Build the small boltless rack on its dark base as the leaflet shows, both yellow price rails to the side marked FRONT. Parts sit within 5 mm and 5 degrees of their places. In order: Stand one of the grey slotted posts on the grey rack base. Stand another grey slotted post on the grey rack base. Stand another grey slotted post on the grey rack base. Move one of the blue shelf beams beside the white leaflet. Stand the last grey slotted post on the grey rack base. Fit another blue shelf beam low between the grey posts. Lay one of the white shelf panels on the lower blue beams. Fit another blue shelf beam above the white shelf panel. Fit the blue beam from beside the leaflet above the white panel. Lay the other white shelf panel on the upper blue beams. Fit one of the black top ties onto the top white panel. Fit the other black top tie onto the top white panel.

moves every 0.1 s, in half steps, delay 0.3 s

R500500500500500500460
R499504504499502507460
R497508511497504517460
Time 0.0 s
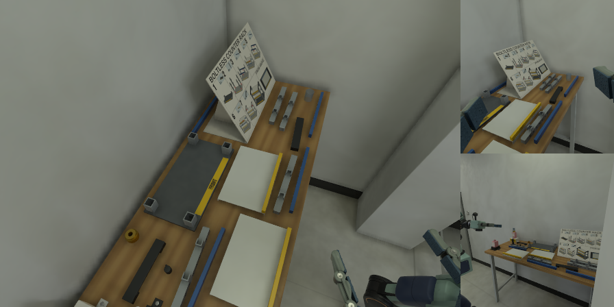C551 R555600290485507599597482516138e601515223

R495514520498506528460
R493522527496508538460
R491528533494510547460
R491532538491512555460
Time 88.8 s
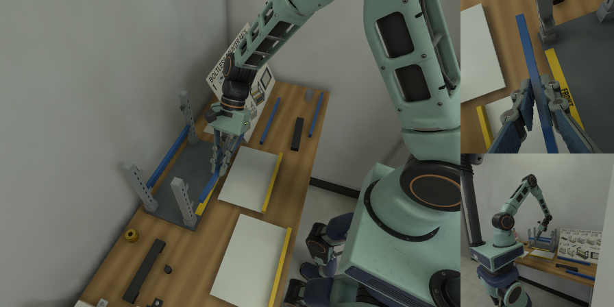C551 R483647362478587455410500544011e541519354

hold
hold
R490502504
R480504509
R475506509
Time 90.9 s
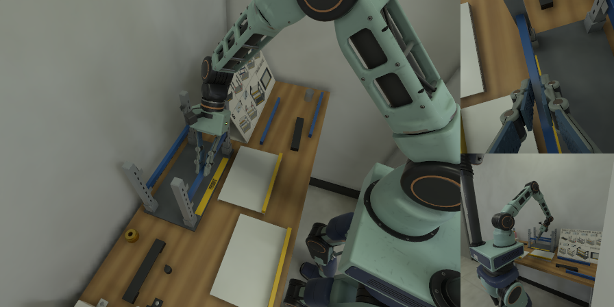C551 R473651365481587454407499537011e533527357

R500510500
R500510500
R501508499
R501508499
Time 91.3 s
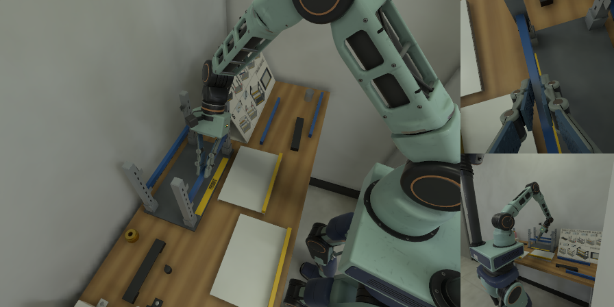C551 R473654365481587454407499537011e532529358

R500508500
R500508500
hold
hold
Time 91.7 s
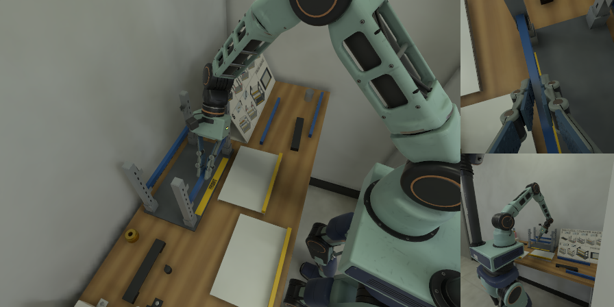C551 R473655365481587454407499537011e532530359

R500500500
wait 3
R500500500500500500517
hold
hold
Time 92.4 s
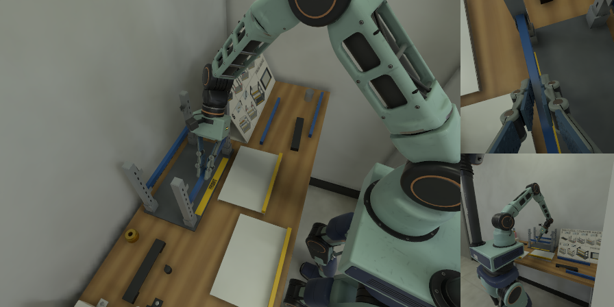C551 R473655365481587454407499537011e532530359

hold
hold
hold
R500482500
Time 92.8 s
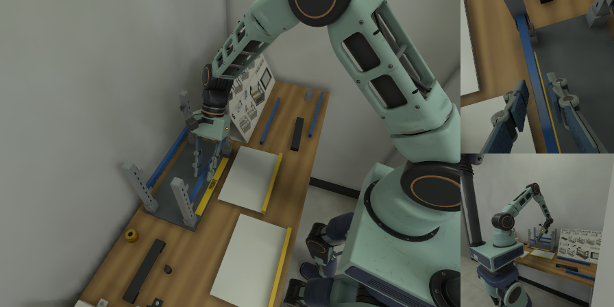C551 R473655365481587454407499537029e532530359

R503462500
R507456501
R513464501
R524472504
R540480502
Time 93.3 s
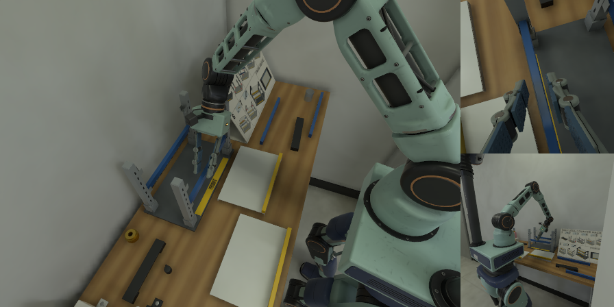C551 R473649365481587454407499537029e534526357

R558488503
R572494506
R586502506499498499500
R593508507
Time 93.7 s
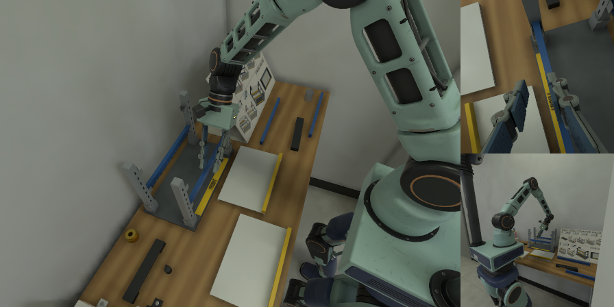C551 R482645365481587454407499537029e540521355

R596516507500496500500
R595522508
R591524507500498497500
R586522506500498497500
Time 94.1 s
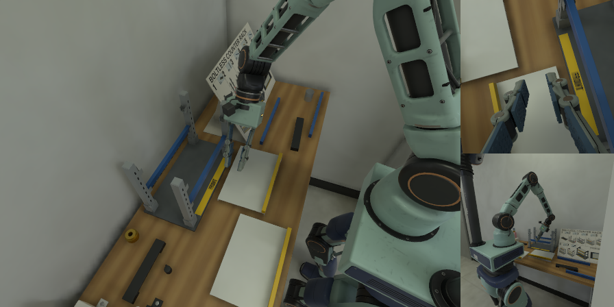C551 R501646367481587454407499535029e548516357

R574518504
R559514505
R544510504500498497500
R530506501
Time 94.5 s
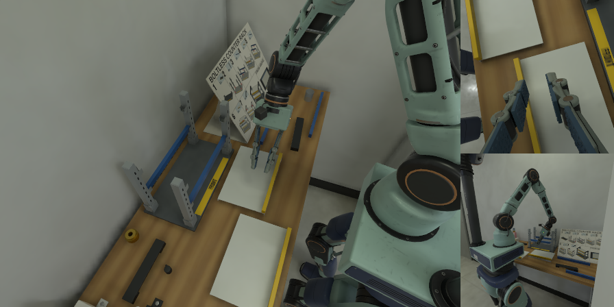C551 R520651368482587454406499535029e554515360

R517504500500498500500
R507502501
R503502500
hold
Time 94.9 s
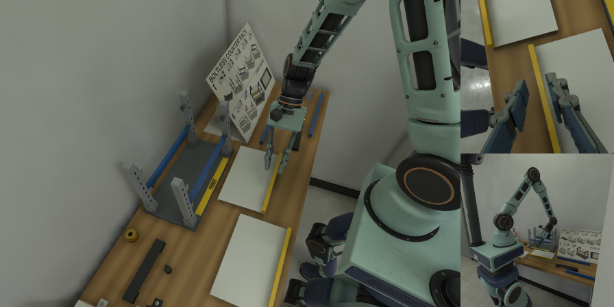C551 R527653369483587453406499534029e556515361

hold
hold
R500520503
R501542504
R502562507
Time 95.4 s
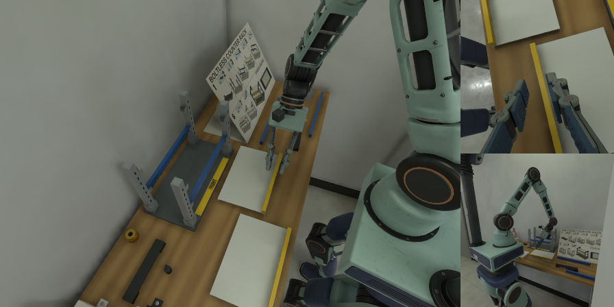C551 R528653369483587453406499533029e556515362

R503568508
R503566508501500499500
R504558507
R501544504
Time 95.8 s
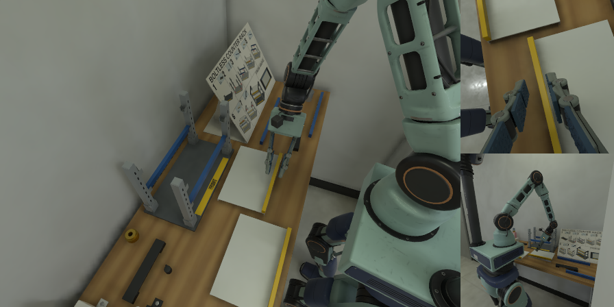C551 R528663370483587453406500533029e552523370

R501530504
R503520503
R501514501
hold
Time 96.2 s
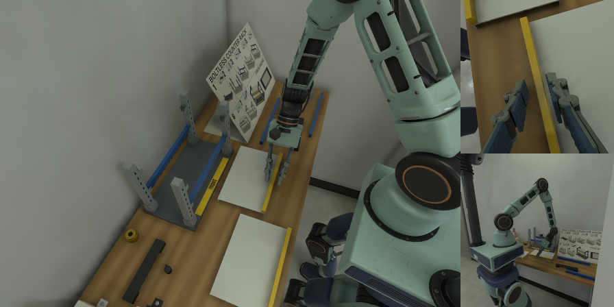C551 R528674371483587453406500533029e549531377

hold
R500502500500500500472
hold
hold
